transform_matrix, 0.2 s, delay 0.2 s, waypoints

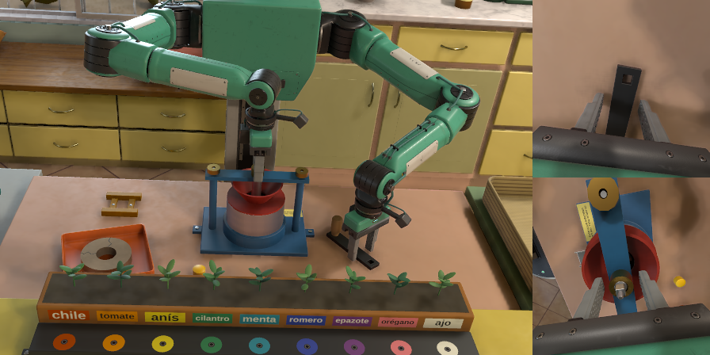R 571 -5 970, 0 1 -100, 100 2 0, 50. L 648 253 799, -1 1 -100, 60 -80 -1, 50. Base. Camera 1823 -74 1791, -83 6 -56, 3 100 6
right matrix: -0.015 1.000 0.001 0.571 1.000 0.015 0.006 -0.005 0.006 0.001 -1.000 0.970; gripper: 0.050
left matrix: 0.799 0.601 -0.006 0.648 0.601 -0.799 0.006 0.253 -0.001 -0.009 -1.000 0.799; gripper: 0.050
base: 0.000 0.000 0.000

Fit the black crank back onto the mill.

right matrix: -0.013 1.000 0.009 0.570 1.000 0.013 0.007 -0.005 0.007 0.009 -1.000 0.970
left matrix: 0.794 0.608 -0.007 0.648 0.608 -0.794 0.000 0.253 -0.006 -0.004 -1.000 0.792
